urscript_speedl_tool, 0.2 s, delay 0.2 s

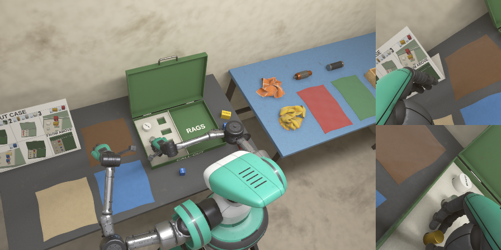R 23 1594 848, 5 100 2, -53 1 85, 20, tips 15 28 124, 24 62 125, 6 64 125, -10 43 56, -22 42 51. L -200 1353 668, 1 100 1, 53 0 -85, 96, tips 15 12 123, 21 -106 124, 4 -106 125, -13 -107 122, -28 -104 102. Base. Camera 1637, 10 83 54, 99 -12 0

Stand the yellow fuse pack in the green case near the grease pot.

speedl(in_tool([0.000, 0.000, 0.000, 0.00, 0.00, 0.00]), a=5) # right
rq_move(174) # right
set_thumb([0.000, 0.000, 0.000]) # right
set_index([0.000, 0.000, 0.000]) # right
set_middle([0.000, 0.000, 0.000]) # right
set_ring([0.000, -0.008, 0.013]) # right
set_little([0.004, -0.009, 0.014]) # right
speedl(in_tool([0.000, 0.000, 0.000, 0.00, 0.00, 0.00]), a=5) # left
rq_move(0) # left
set_thumb([0.000, 0.000, 0.000]) # left
set_index([0.000, 0.000, 0.000]) # left
set_middle([0.000, 0.000, 0.000]) # left
set_ring([0.000, 0.000, 0.000]) # left
set_little([0.000, 0.000, 0.000]) # left
set_base([0.000, 0.000, 0.00])
